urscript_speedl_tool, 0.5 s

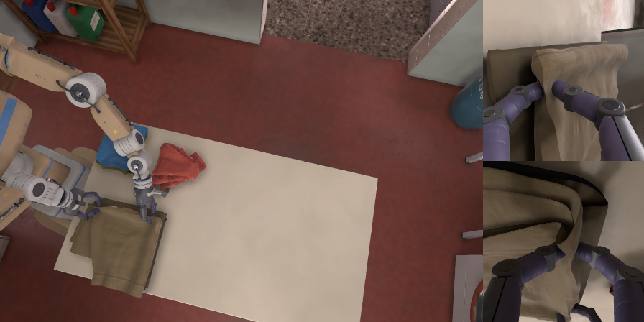R -520 1195 158, 29 95 -9, 23 2 97, 3, tips 0 -4 144, 0 16 144. L -323 1188 112, 3 63 -78, -15 -77 -63, 1, tips 0 -4 143, 0 -22 145. Base. Camera 1263, 0 96 27, 100 0 0

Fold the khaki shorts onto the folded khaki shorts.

speedl(in_tool([0.007, 0.035, 0.021, -0.02, -0.01, 0.01]), a=5) # right
rq_move(255) # right
set_thumb([0.000, 0.000, 0.000]) # right
set_index([0.000, 0.000, 0.000]) # right
speedl(in_tool([0.004, -0.035, -0.019, -0.07, 0.00, -0.01]), a=5) # left
rq_move(254) # left
set_thumb([0.000, 0.000, 0.000]) # left
set_index([0.000, 0.000, 0.000]) # left
set_base([0.000, 0.000, 0.000])
